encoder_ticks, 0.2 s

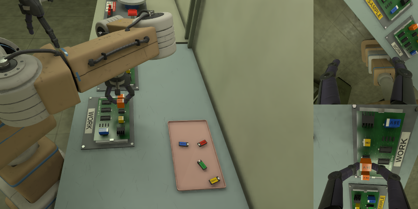R joints 91 19 -111 103 -70 -4 43, 356 -171 90, 1 -1 -100, -64 77 -2, 21, tips 0 -20 145, 0 18 146. L joints 126 18 -108 121 -68 26 -77, 310 150 274, 0 0 -100, 0 -100 0, 126, tips 0 75 146, 0 -74 147. Torso joints 608. Base. Camera -62 -591 724, 57 34 -74, 56 -83 5
3087,2265,789,3215,1247,1999,2535,21,0,-20,145,0,18,146,3479,2258,825,3426,1280,2341,1168,126,0,75,146,0,-74,147,608,0,0,2048

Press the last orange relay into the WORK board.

3061,2257,779,3195,1265,1977,2522,6,0,3,134,0,-14,129,3480,2258,825,3427,1280,2341,1168,126,0,75,146,0,-74,147,608,0,0,2048
